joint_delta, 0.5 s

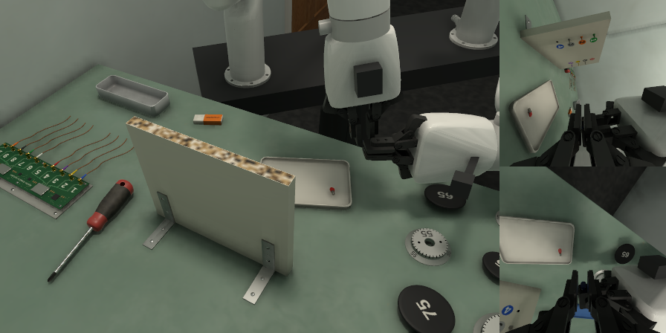R joints -133 -2 142 124 9 45 -165, 554 -232 934, 16 11 -98, 18 97 14, 13. L joints 24 61 10 65 93 72 -48, 593 -218 917, -21 -98 0, -17 4 98, 3. Camera 997 -475 1339, -70 10 -71, 20 98 -6

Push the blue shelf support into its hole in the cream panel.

R468589544686092204865500 L500500500501500500500497
